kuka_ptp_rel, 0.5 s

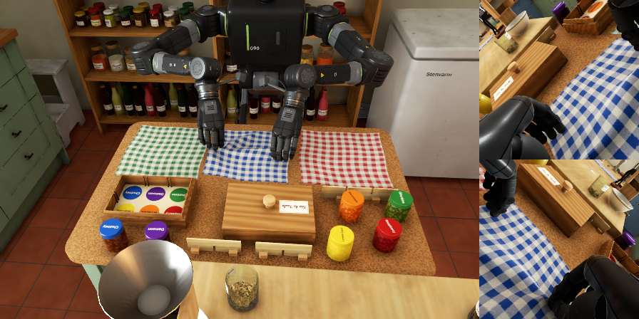R joints 93 35 -77 94 60 -73 45, 610 -115 898, 1 0 -100, 97 24 1, 0, tips 13 51 120, 21 54 125, 4 57 124, -13 52 122, -28 53 109. L joints 90 28 -74 89 56 -73 43, 625 73 890, 3 -1 -100, -96 29 -3, 42, tips 15 -19 125, 21 -76 126, 4 -75 125, -12 -76 122, -27 -78 109. Torso joints 190. Base. Camera 1469 63 1590, -75 -10 -66, -10 99 -3

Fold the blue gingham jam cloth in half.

L: PTP_REL {A1 -0.29, A2 -0.05, A3 -0.08, A4 -0.09, A5 -0.27, A6 0.25, A7 0.03}
L: GRIP(41.9)
